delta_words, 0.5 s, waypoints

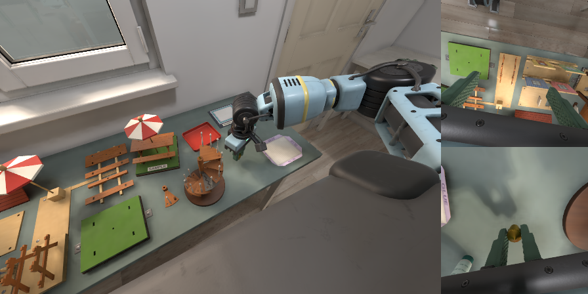R 67 477 344, 0 100 0, -66 0 -75, 21. L -441 231 -55, 0 100 0, -90 0 -43, 110. Base. Head -26 51. Camera 522, 0 78 62, 100 0 0

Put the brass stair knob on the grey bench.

R down 23 near 1 tipaway 0 open 17 L right 0 B500500500
